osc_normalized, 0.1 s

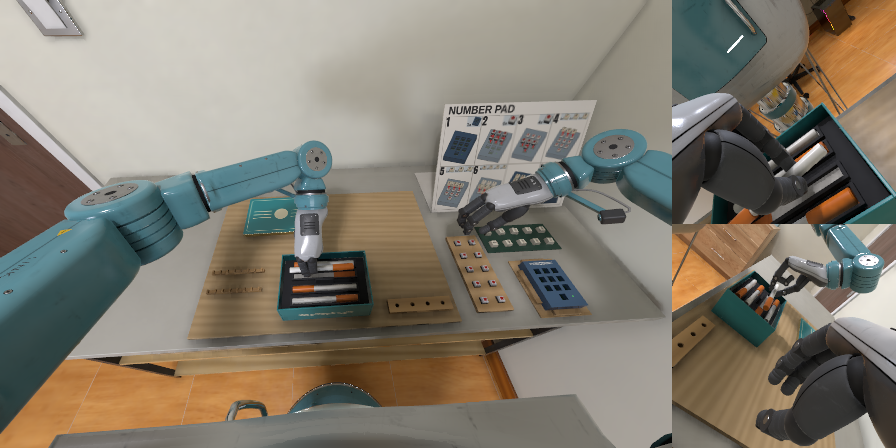R 435 -324 952, 1 20 -98, 7 98 20, 26, tips 15 26 125, 24 67 125, 6 67 125. L 388 41 899, -10 5 -99, 99 5 -10, 0, tips 16 -36 124, 16 -57 125, 7 -45 63. Base. Camera 146 -5 1351, 62 -4 -78, -6 -100 0

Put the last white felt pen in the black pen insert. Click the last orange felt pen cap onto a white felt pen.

[0.000, 0.000, 0.000, 0.000, 0.000, 0.000, 0.46, 0.000, 0.000, 0.000, 0.000, 0.000, 0.000, 0.000, 0.000, 0.000, 0.000, -0.003, -0.012, 0.000, 0.000, -0.014, 1.00, 0.000, 0.000, 0.000, 0.000, 0.000, 0.000, 0.000, 0.000, 0.000, 0.000, 0.000, 0.000]
